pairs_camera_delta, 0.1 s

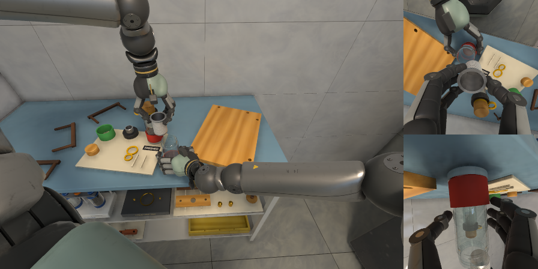R -113 74 666, -56 -20 80, -79 42 -45, 67, tips 0 -45 145, 23 45 146, 0 39 146, -23 39 146. L -138 -56 569, 4 72 69, -97 18 -14, 42, tips 0 33 145, 23 -16 147, 0 -27 146, -23 -14 147. Base. Camera 1384, 0 -73 -68

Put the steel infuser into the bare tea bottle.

R: position x=+0 y=+0 z=+0 rotation rx=+0.0 ry=+0.0 rz=+0.0 grip=-9 thumb thumb_x=+0 thumb_y=+5 thumb_z=+0 index index_x=+0 index_y=+1 index_z=+0 middle middle_x=+0 middle_y=-5 middle_z=+0 ring ring_x=+0 ring_y=-5 ring_z=+0 | L: position x=+20 y=+9 z=-9 rotation rx=-0.2 ry=+0.4 rz=-0.5 grip=-15 thumb thumb_x=+0 thumb_y=-9 thumb_z=-2 index index_x=+0 index_y=+5 index_z=-2 middle middle_x=+0 middle_y=+2 middle_z=-1 ring ring_x=+0 ring_y=+7 ring_z=-2 | base forward=+0 left=+0 turn_left=+0.0
